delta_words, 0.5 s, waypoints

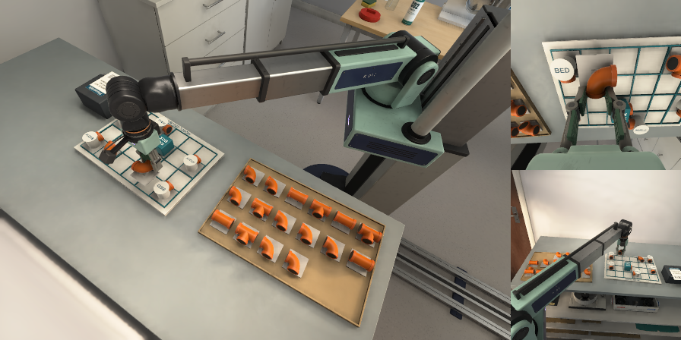R -233 618 420, 0 100 0, -83 0 56, 30. Base. Camera 711, 8 83 55, 100 -10 0

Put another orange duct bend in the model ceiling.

R left 1 down 31 close 12 B500500500
